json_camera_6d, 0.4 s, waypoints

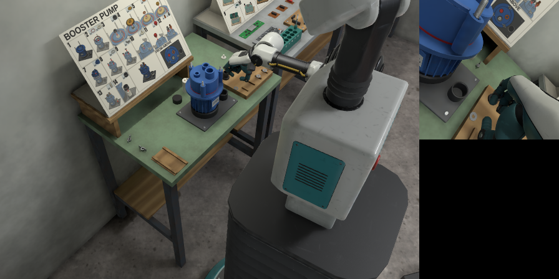R 104 -232 1546, -1 60 80, -86 -41 29, 12, tips 17 28 107, 17 66 108, 7 43 73, -10 40 65, -21 39 59. Base. Camera 1898, 0 -63 -77
{"arm": {"position": [0.104, -0.232, 1.546], "rotation": [-0.504, 0.687, -0.524, -0.864, -0.411, 0.292], "gripper": 0.012, "thumb": [0.017, 0.028, 0.107], "index": [0.017, 0.066, 0.108], "middle": [0.007, 0.043, 0.073], "ring": [-0.010, 0.040, 0.065], "little": [-0.021, 0.039, 0.059]}, "base": [0.000, 0.000, 0.000]}

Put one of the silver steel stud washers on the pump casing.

{"arm": {"position": [0.105, -0.211, 1.563], "rotation": [-0.684, 0.568, -0.458, -0.729, -0.530, 0.432], "gripper": 0.015, "thumb": [0.017, 0.026, 0.107], "index": [0.017, 0.067, 0.108], "middle": [0.007, 0.043, 0.074], "ring": [-0.010, 0.040, 0.066], "little": [-0.021, 0.039, 0.059]}, "base": [0.000, 0.000, 0.000]}
